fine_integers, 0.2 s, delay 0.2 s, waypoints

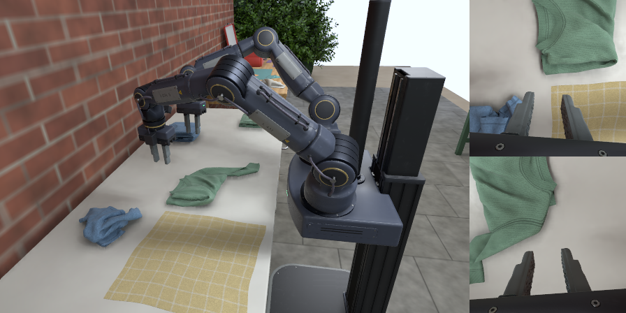R 572 -175 988, -1 9 -100, 98 -21 -3, 32. L 599 87 990, 1 -9 -100, -98 21 -2, 32. Base. Camera 186 930 1457, 17 -87 -46, -98 -18 -3
57226,-17549,98751,-23854,-19199,-819,3206,59945,8654,98987,19432,-23985,1148,3231,0,0,0

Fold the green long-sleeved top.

57965,-18038,98766,-23527,-19666,-888,3206,59958,8238,99003,19844,-23649,1017,3231,19,49,0
